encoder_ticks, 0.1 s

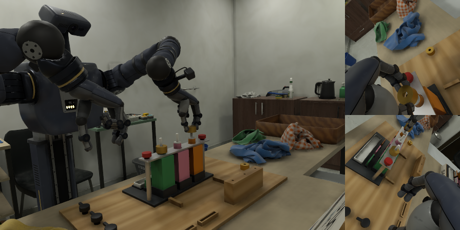R joints 98 51 -89 82 122 -74 -52, 567 -226 1028, 0 0 -100, 17 99 0, 50, tips 15 14 124, 23 79 126, 6 79 125, -10 41 66, -21 39 59. L joints 115 13 -118 86 95 -103 148, 557 130 994, 5 2 -100, -11 -99 -2, 24, tips 16 -26 124, 24 -66 126, 7 -65 125, -10 -44 56, -22 -42 51. Torso joints 647. Base. Camera 1003 -551 1153, -60 79 -14, 80 60 -5
3164,2632,1037,2978,3437,1206,1462,50,15,14,124,23,79,126,6,79,125,-10,41,66,-21,39,59,3355,2194,703,3028,3125,880,3735,24,16,-26,124,24,-66,126,7,-65,125,-10,-44,56,-22,-42,51,647,0,0,2048

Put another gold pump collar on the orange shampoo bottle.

3164,2632,1037,2978,3437,1206,1462,51,15,14,124,23,79,126,6,79,125,-10,41,65,-21,39,59,3347,2192,700,3032,3117,886,3744,9,19,-53,115,22,-50,120,6,-54,121,-10,-44,55,-21,-42,51,647,0,0,2048
